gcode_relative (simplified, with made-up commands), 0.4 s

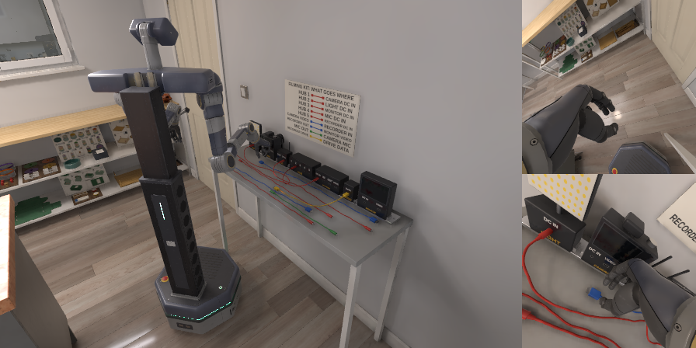R 374 -369 58, 5 6 -100, 75 -66 0, 22, tips 15 28 125, 23 65 125, 6 65 125, -10 40 66, -21 39 60. L 426 189 109, -4 -22 -98, -46 -86 21, 23, tips 15 -28 124, 23 -66 125, 6 -66 125, -10 -40 66, -21 -39 60. Base. Camera -1172 -741 835, 84 21 -49, 21 -98 -5

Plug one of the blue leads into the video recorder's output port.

T1 G91 G1 X4.9 Y2.4 Z-33.1 A-0.4 B0.1 C0.1 S22.5
